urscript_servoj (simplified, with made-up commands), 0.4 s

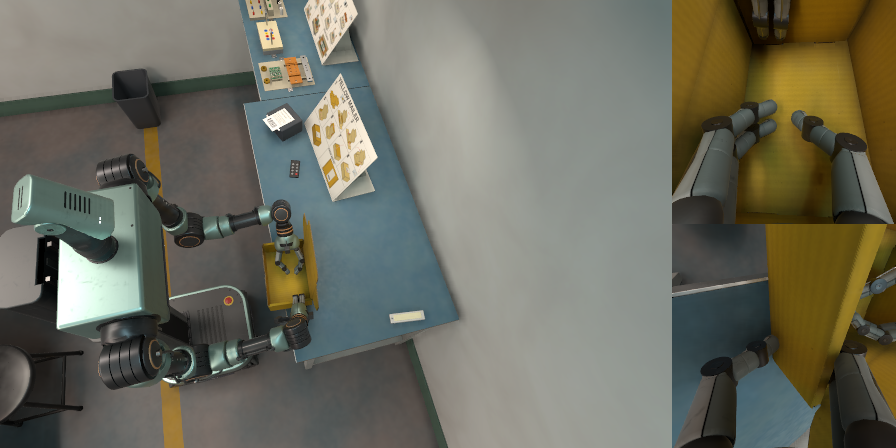R joints 4 -1 102 31 -93 -82, 473 -110 825, 17 53 -83, 1 84 54, 8, tips 0 -13 143, 12 13 144, -12 12 144. L joints 9 -8 89 37 -96 -2, 467 25 824, -1 -70 -71, -99 11 -9, 15, tips 0 17 146, 12 -15 147, -12 -15 146. Torso joints 734. Base. Camera 411 -397 2167, 18 38 -91, 96 -26 8
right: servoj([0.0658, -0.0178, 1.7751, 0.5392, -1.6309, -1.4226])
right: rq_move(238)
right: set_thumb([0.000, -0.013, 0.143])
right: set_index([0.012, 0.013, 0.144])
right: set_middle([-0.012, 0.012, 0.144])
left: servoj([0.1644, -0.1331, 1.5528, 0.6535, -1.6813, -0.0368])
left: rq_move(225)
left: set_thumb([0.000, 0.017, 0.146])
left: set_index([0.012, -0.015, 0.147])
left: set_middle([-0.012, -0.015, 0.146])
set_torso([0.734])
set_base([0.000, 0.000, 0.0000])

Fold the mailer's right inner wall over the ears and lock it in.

right: servoj([0.0560, 0.0744, 1.7364, 0.7756, -1.5569, -1.4353])
right: rq_move(254)
right: set_thumb([0.000, 0.006, 0.134])
right: set_index([0.012, 0.004, 0.141])
right: set_middle([-0.012, 0.000, 0.139])
left: servoj([0.1654, -0.1337, 1.5361, 0.6463, -1.6766, -0.0382])
left: rq_move(212)
left: set_thumb([0.000, 0.016, 0.146])
left: set_index([0.012, -0.016, 0.146])
left: set_middle([-0.012, -0.028, 0.150])
set_base([0.000, 0.000, -0.0002])
